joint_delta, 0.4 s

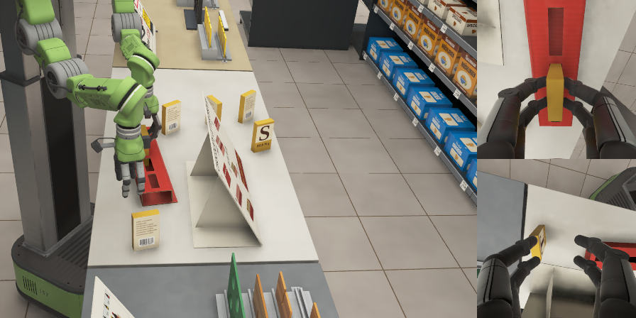R joints 20 2 53 57 122 145 -37, 513 -359 982, 0 0 -100, -76 66 0, 55, tips 19 -36 147, 18 35 146, -18 36 147, -18 -35 147. L joints -44 -32 73 58 136 124 -136, 334 -46 907, -1 2 -100, -72 -69 0, 16, tips 18 14 147, 18 -18 147, -18 -17 146, -18 15 146. Torso joints 808. Base. Camera 1237 -1317 1864, -34 76 -55, 88 46 9

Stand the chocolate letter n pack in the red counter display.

R500501499499500500500501t500500500i500501501m500500500r500500500 L500505488500509486508485t500482492i500527488m500525488r500477489 B500500500
